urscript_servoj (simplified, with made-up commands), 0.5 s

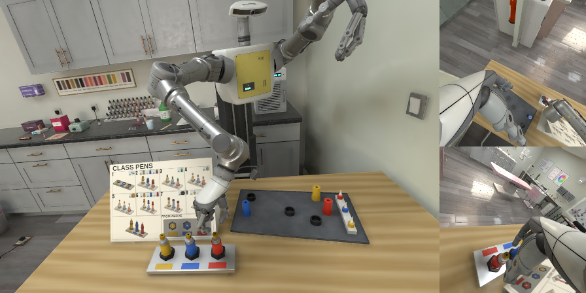R joints 74 68 -99 73 -118 71 -65, 640 -544 124, 0 -4 -100, 17 -98 4, 21, tips 15 23 122, 18 73 124, 6 47 80, -11 43 71. L joints 110 2 -31 33 71 -101 81, 693 -204 585, -42 -54 -73, -79 -17 59, 104, tips 9 10 133, 25 -112 135, 6 -113 135, -11 -113 131. Torso joints 894. Base. Camera 1109 -708 593, -83 38 -40, 46 88 -12
right: servoj([1.2858, 1.1812, -1.7285, 1.2798, -2.0600, 1.2459, -1.1415])
right: rq_move(204)
right: set_thumb([0.015, 0.023, 0.122])
right: set_index([0.018, 0.073, 0.124])
right: set_middle([0.006, 0.047, 0.080])
right: set_ring([-0.011, 0.043, 0.071])
left: servoj([1.9221, 0.0407, -0.5458, 0.5807, 1.2457, -1.7592, 1.4196])
left: rq_move(0)
left: set_thumb([0.009, 0.010, 0.133])
left: set_index([0.025, -0.112, 0.135])
left: set_middle([0.006, -0.113, 0.135])
left: set_ring([-0.011, -0.113, 0.131])
set_torso([0.894])
set_base([0.000, 0.000, 0.0000])

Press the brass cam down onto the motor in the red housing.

right: rq_move(235)
right: set_thumb([0.017, 0.032, 0.122])
right: set_index([0.018, 0.063, 0.124])
right: set_ring([-0.011, 0.043, 0.070])
set_base([0.000, 0.000, -0.0003])
